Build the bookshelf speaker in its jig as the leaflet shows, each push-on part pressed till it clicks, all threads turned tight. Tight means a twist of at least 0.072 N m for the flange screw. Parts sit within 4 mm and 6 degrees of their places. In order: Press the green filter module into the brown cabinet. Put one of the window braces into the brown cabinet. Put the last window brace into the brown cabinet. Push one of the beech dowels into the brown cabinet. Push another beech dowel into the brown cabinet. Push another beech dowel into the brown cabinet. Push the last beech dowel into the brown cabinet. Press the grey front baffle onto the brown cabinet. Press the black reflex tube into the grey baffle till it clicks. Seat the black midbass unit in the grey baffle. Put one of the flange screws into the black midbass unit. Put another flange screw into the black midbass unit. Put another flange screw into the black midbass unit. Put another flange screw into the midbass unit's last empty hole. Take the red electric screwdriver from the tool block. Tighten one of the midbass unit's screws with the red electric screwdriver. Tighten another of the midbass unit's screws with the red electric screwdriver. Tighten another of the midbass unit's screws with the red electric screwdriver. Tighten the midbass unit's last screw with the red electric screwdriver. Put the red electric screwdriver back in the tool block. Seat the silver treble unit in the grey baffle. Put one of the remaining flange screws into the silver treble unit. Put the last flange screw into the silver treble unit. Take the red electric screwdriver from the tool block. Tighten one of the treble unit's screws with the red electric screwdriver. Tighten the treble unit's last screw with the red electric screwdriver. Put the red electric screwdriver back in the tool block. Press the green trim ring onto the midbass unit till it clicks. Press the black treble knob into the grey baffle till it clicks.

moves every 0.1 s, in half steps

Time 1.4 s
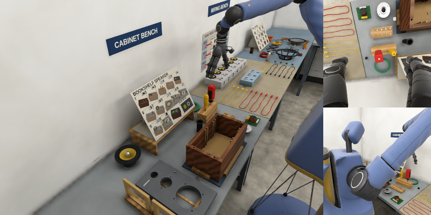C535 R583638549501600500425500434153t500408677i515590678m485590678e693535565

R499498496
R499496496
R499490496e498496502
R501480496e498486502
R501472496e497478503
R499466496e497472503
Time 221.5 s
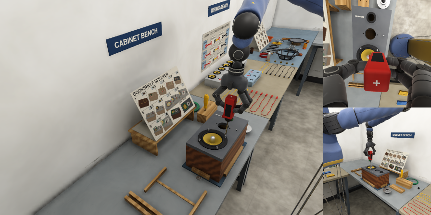C535 R570635437500600501581501442036t500471658i515529660m485529660e622510522

R500498498
hold
hold
hold
R501500496
R503506496
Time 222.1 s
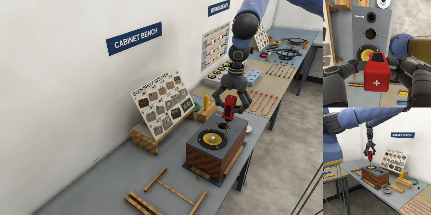C535 R570636437499600501581501442036t500471658i515529660m485529660e622510522

R503514496
R503518496
R501512496
hold
R502510498m500484495
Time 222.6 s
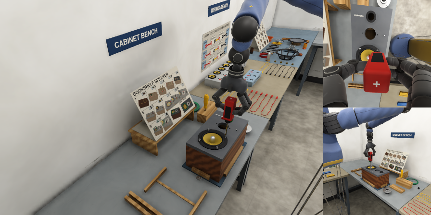C535 R570638437499600501581501442036t500470657i515528659m485528659e621512522

R502510498
hold
hold
hold
hold
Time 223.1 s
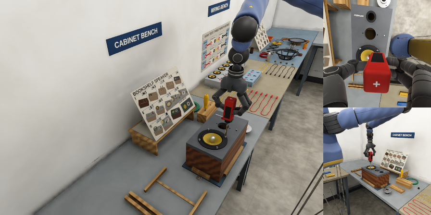C535 R570638437499600500581501442036t500470657i515528659m485528659e622512522

hold
hold
hold
hold
R503508496
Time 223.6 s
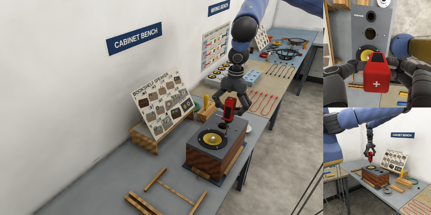C535 R570638437499600500581501442036t500470657i515528659m485528659e622512522

hold
hold
hold
hold
R503508496
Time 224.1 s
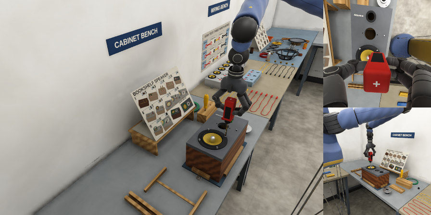C535 R570639437499600500581501442036t500470657i515528659m485528659e621513522

hold
hold
hold
hold
hold
